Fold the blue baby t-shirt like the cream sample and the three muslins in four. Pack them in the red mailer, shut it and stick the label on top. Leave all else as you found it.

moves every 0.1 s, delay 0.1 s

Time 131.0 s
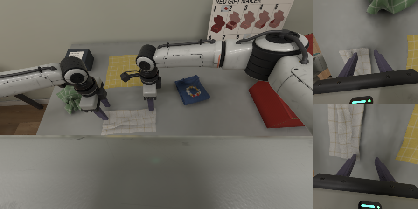C562 R492636323500600497494503600060e562548304 L440636312500600496494504600054e379552274 E500562

R501500484497500500500e504499500
R502500487498500500484e504499500 L501499501498500500487
R501500492498500500500e502499500 L500499501497500500500
R500502495498500500500 L500501501
R500505498 L500505500
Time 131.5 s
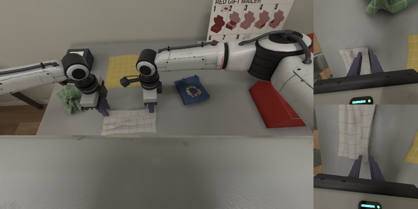C562 R493636316500600492495508600027e563548304 L440636312500600492494508599027e380552276 E500562

R500508499499500500500 L500509500
R500510500 L500510500
R500510500 L500510500
R500507500 L500507500
R500504500 L500504500
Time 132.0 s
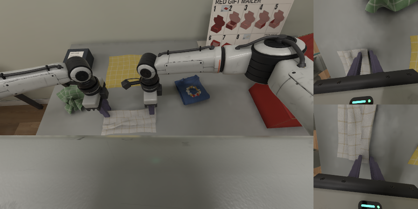C562 R493640316500600491495509599027e562551303 L440640312500600491494509599027e381554276 E500562

R500503500 L500503500
hold
hold
R500502500500500500496 L500502500499500500497
hold
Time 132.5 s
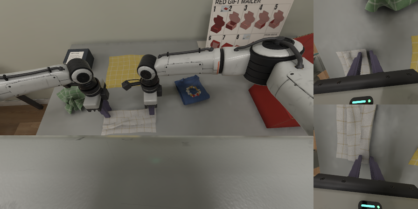C562 R493641316500600492495508600027e562551303 L440641313500600492494508600027e381554276 E500562

R500502499
R500502499
hold
R500502499499500500497 L500502499500500500497
hold
